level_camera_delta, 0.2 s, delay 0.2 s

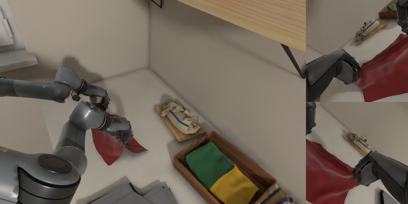R -111 645 550, 4 100 1, 85 -4 52, 0, tips 17 43 121, 24 56 124, 6 55 124, -13 52 121. L -221 645 724, 3 100 1, -85 3 -52, 0, tips 16 -43 121, 25 -58 124, 6 -59 124, -13 -55 121. Camera 740, 2 64 77, 100 -3 0

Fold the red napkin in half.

R518463504499499501500t502514494i499489496m500496499r500500500 L518463504500499500500t503488495i499510497m500506498r500501500
